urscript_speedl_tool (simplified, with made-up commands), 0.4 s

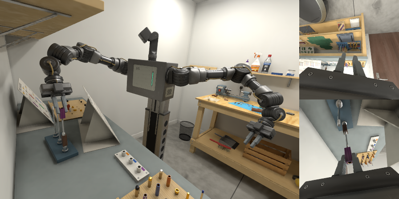R -365 246 556, 39 85 -36, 68 0 73, 19. L 557 366 612, -61 74 -28, 35 -7 -93, 22. Base. Camera 1341, 3 28 96, 100 -9 0

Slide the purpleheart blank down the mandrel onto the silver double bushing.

right: speedl(in_tool([0.068, 0.000, 0.112, 0.00, 0.00, 0.00]), a=5)
right: rq_move(226)
left: speedl(in_tool([0.000, 0.000, 0.000, 0.00, 0.00, 0.00]), a=5)
left: rq_move(203)
set_base([0.000, 0.000, 0.000])
